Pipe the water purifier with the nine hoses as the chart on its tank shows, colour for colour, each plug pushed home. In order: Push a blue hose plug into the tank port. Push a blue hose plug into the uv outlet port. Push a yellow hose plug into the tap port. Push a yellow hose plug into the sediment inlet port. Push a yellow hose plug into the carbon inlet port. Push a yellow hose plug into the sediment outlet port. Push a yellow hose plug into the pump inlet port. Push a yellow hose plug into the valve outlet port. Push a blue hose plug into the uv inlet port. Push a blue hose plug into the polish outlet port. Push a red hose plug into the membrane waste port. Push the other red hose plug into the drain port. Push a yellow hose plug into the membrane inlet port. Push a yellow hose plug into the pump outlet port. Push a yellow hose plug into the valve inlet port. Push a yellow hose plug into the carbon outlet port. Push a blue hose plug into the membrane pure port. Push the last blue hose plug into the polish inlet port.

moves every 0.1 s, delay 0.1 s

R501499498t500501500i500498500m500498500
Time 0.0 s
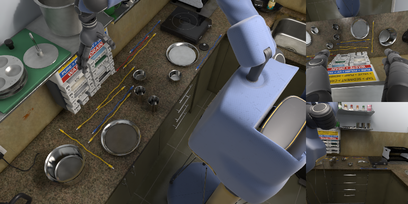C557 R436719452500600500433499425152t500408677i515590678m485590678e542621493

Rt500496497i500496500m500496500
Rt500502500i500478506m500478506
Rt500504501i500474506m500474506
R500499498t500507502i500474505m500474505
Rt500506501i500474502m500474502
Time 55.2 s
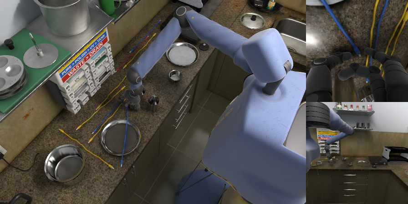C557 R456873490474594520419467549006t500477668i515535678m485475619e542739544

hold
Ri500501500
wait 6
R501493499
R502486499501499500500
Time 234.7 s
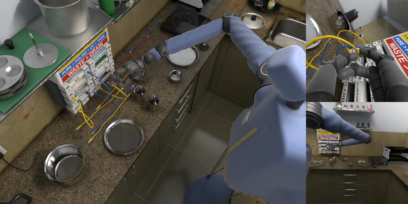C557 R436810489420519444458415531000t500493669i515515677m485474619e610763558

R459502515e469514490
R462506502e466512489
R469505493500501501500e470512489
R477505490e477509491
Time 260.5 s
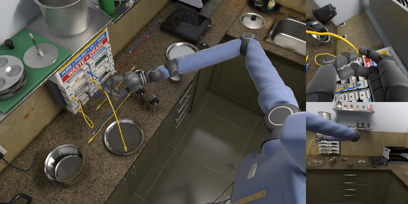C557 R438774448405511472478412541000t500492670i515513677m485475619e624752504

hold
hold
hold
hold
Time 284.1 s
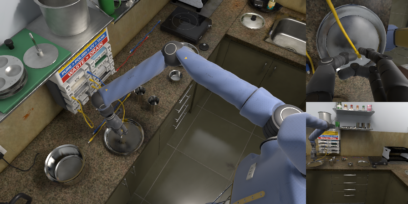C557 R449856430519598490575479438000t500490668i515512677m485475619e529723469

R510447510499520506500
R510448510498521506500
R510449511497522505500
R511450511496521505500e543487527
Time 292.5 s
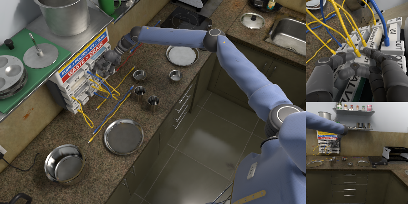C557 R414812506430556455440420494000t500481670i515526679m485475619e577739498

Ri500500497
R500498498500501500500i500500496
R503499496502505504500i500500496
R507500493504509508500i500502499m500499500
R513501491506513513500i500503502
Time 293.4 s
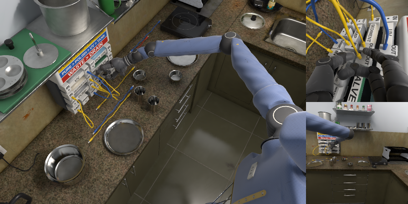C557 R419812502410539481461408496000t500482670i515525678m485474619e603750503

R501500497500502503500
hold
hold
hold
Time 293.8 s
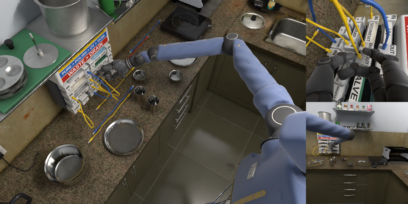C557 R419813502409537483463407497000t500482670i515525678m485474619e604751503

hold
hold
R501498498
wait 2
R501497498t500513499i500490501
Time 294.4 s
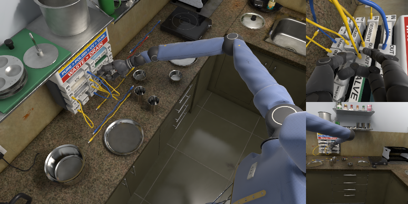C557 R419812502409537483463407497000t500482670i515525678m485474619e604751503

Rt500515498i500480494
Ri500479492
Rt500506499i500482492
hold
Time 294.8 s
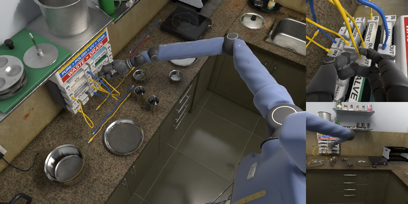C557 R419812502409537483463407497000t500493670i515512675m485474619e604751503

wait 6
R500498499
hold
hold
R495498502
R490498505
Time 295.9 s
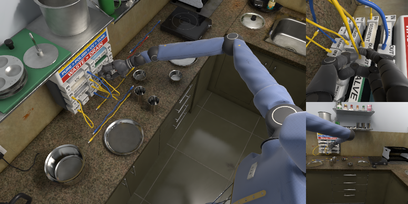C557 R419812502409537483463407497000t500493670i515511675m485474619e603751503

R487498507t500507496e482501497
R486498508t500511493
R485498507t500513492i500481490
R487498506t500516490i500479488
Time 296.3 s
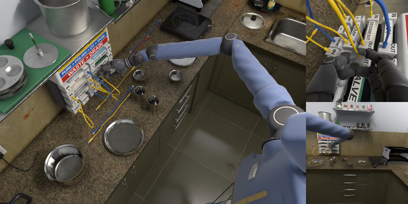C557 R416813504409537482463407497000t500492669i515508673m485474619e600751502

Rt500521488i500480488
R490497505t500526485i500480488
R496497502
R502495498t500525485i500481490
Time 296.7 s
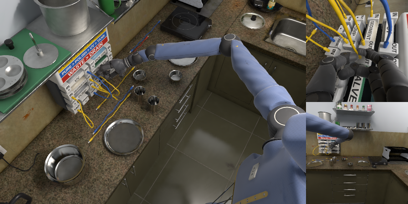C557 R416813504409537481463407496000t500494667i515509671m485474619e600751502

R504494497
R504493496t500506499i500486497
R503493496t500508497
Rt500511494i500486496
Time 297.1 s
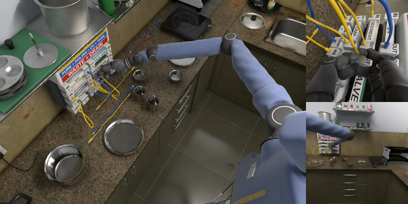C557 R417813503409537482463407497000t500495668i515509673m485474619e602750503

R500495497t500515491i500489495
Rt500516490
Rt500505494i500512504
Rt500497497i500519504
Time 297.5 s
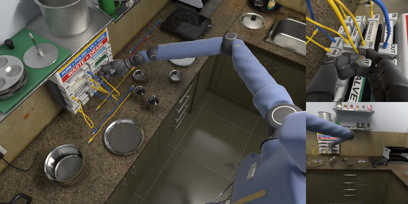C557 R418813503409537483463407497000t500495669i515509674m485474619e603750503

Rt500491499
Rt500493499i500511502
Rt500498501
Rt500502502
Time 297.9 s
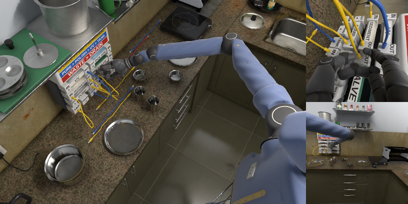C557 R418812503409537483463407497000t500487667i515527678m485474619e603750503

Rt500503502
hold
hold
hold
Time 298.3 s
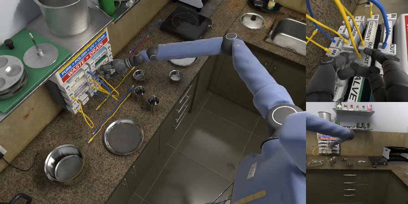C557 R418812503409537483463407497000t500490669i515528678m485474619e603750503

R505497500
R510495502
R518489503
R526485503
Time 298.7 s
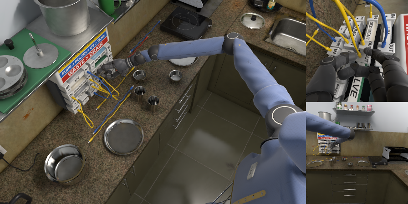C557 R421811504409537483463407497000t500490669i515528678m485474619e607749503

R537484504
R545487505
R550488506e543484504
R550491507500499498500e540480503
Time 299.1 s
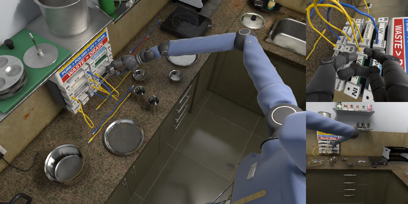C557 R439806507409537483463407497000t500490669i515528678m485474619e624743506

R543503510499500490500e528484501
R533518512498502482500e508491501
R525529512498503477500e493493501
R520533512499504475500e481496501
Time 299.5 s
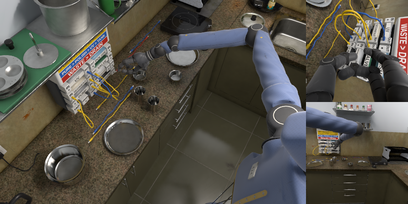C557 R454813512418555484445417500000t500490669i515528678m485474619e631737506

R517533512500504474500
R516533511500505473500
R515534511500506473500
R514535510501506473500
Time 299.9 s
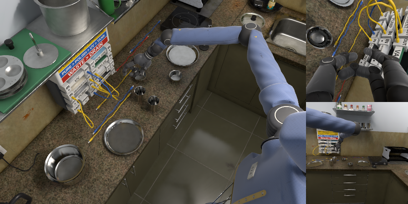C557 R462828517441580488419441506000t500490669i515528678m485474619e618737506

R514535511502506474500
R513536510502507474500
R512537510503507475500
R512537509504506476500e435506484
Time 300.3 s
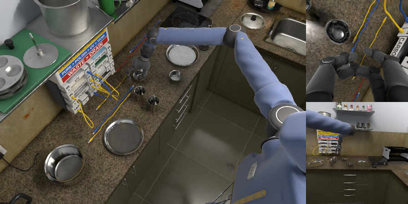C557 R468845522471596494405472513000t500490669i515528678m485474619e597739503

R511534508504506479500e438507483
R508529506504505483500
R507525504503504487500
R505520503502503491500
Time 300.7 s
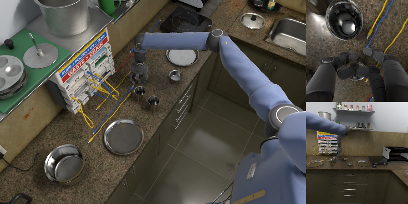C557 R473859526495600498402495519000t500490669i515528678m485474619e578742498

R503515501502501495500
R501510499502500497500
hold
R500499498
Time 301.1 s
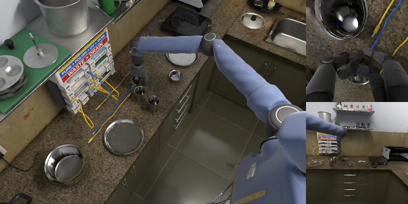C557 R474864526500600500402500520000t500490669i515528678m485474619e573744495

hold
hold
R500502498
R500506498
R501512498
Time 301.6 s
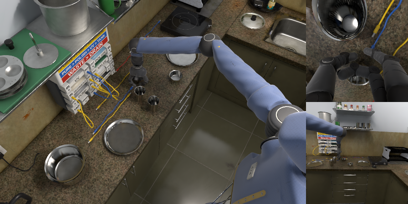C557 R473866526500600500402500520000t500490669i515528678m485474619e572745495

R501515499
R501515499
R501512499
R501507498
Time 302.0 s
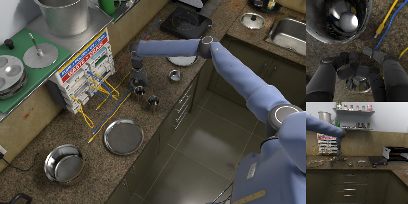C557 R473872526500600500402500520000t500490669i515528678m485474619e571749494

R501504498
hold
hold
Ri500501500
Ri500502500
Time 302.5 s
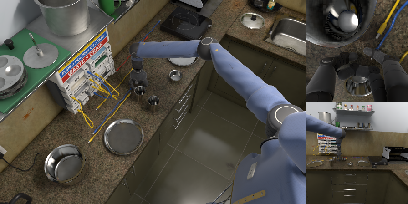C557 R474874526500600500402500520000t500490669i515528678m485474619e571750494

R499499499
R496498499i500503501
R490498499
R484498500i500504502
R479498500i500503502
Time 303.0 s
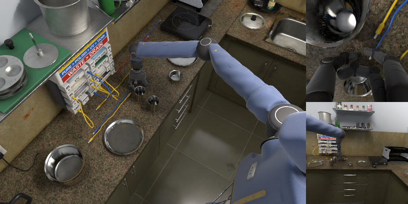C557 R470874527500600500402500520000t500490669i515529678m485474619e566750491

R477498500
R477498500
R478499500i500503501
R482499500i500504500
